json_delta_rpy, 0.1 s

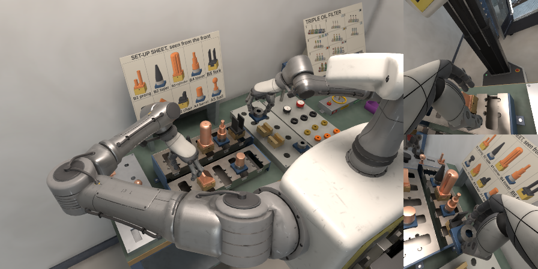R 557 -214 223, 1 0 -100, 77 64 0, 31, tips 15 27 134, 27 74 135, 6 73 135, -11 46 60. L 490 155 154, 0 0 -100, 85 52 0, 60, tips 12 -13 134, 25 -89 136, 6 -89 136, -11 -43 71. Base. Camera -81 415 975, 61 -35 -71, -50 -86 0

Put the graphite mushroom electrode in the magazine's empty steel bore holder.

{"right": {"position": {"x": -5.1, "y": 23.8, "z": 1.9}, "grip": 0.15}, "left": {"position": {"x": 1.7, "y": 8.6, "z": -3.1}, "rotation": {"roll": -0.2, "pitch": 0.0, "yaw": 3.3}}}
